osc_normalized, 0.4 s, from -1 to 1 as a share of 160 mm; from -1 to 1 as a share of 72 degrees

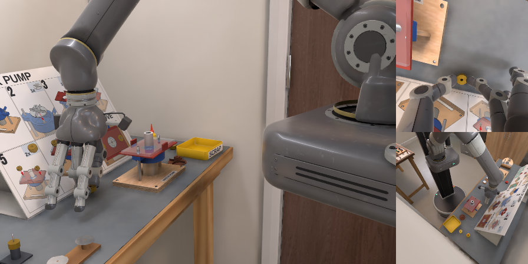R 582 203 850, 0 0 -100, -57 82 0, 19, tips 0 -23 175, 30 109 169, 0 19 177, -30 109 169. Base. Camera -167 600 1192, 69 -67 -27, -70 -71 -1

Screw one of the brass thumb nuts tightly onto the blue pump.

[-0.036, -0.118, 0.347, 0.001, 0.000, -0.104, 0.95, 0.000, 0.000, 0.000, 0.000, -0.053, 0.028, 0.000, 0.000, 0.000, 0.000, -0.057, 0.030, 0.000, 0.000, 0.000]
